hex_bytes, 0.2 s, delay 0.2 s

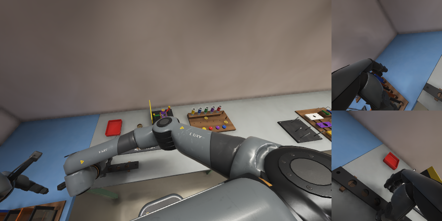R -321 644 180, 2 100 -1, -15 1 99, 60, tips 16 9 124, 27 85 125, 6 85 125, -13 40 67. L -467 460 67, -1 100 0, 97 1 -23, 96, tips 17 13 122, 29 -106 123, 6 -107 125, -18 -107 121. Base. Head -17 48. Camera 722, 0 74 67, 100 0 0

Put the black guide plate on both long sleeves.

80080480880080080060D800800800800800800800800800800800800800800800800800800000800800800800800800800800800800800800800800800800800
